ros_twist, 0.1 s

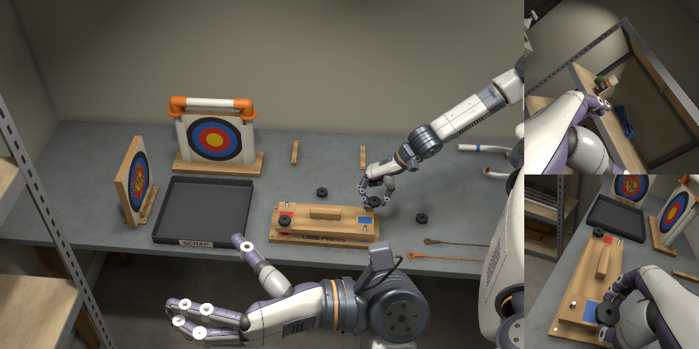R 407 -357 944, -2 28 -96, 100 5 -1, 30, tips 15 24 124, 24 69 125, 7 69 125, -10 41 57, -21 41 52. L 498 404 1553, 96 -26 9, -26 -97 0, 96, tips 15 12 123, 21 -106 124, 4 -106 125, -13 -107 122, -28 -104 102. Base. Camera 279 735 2091, 28 -66 -70, -93 -36 -4

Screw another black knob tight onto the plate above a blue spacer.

right_twist: {linear: {x: 0.026, y: 0.108, z: 0.037}, angular: {x: -0.08, y: -0.03, z: 0.93}}
right_gripper: {position: 0.015}
right_thumb: {thumb_x: 0.000, thumb_y: 0.000, thumb_z: 0.000}
right_index: {index_x: 0.000, index_y: 0.000, index_z: 0.000}
right_middle: {middle_x: 0.000, middle_y: 0.000, middle_z: 0.000}
right_ring: {ring_x: 0.000, ring_y: 0.000, ring_z: 0.000}
right_little: {little_x: 0.000, little_y: 0.000, little_z: 0.000}
left_twist: {linear: {x: 0.000, y: 0.000, z: 0.000}, angular: {x: 0.00, y: 0.00, z: 0.00}}
left_gripper: {position: 0.096}
left_thumb: {thumb_x: 0.000, thumb_y: 0.000, thumb_z: 0.000}
left_index: {index_x: 0.000, index_y: 0.000, index_z: 0.000}
left_middle: {middle_x: 0.000, middle_y: 0.000, middle_z: 0.000}
left_ring: {ring_x: 0.000, ring_y: 0.000, ring_z: 0.000}
left_little: {little_x: 0.000, little_y: 0.000, little_z: 0.000}
cmd_vel: {linear: {x: 0.000, y: 0.000}, angular: {z: 0.00}}
